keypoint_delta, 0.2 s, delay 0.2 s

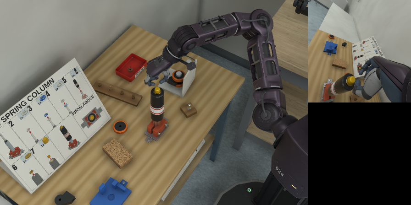R 11 997 813, 0 100 0, -96 0 -30, 7, tips 14 26 91, 15 53 92, 5 37 57, -8 34 50, -18 34 46. Base. Camera 1283, 0 80 59, 100 0 0

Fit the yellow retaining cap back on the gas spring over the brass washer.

R533448523519500506481500495t500487499i498513499m500499505r500499504l500500503 B500500500
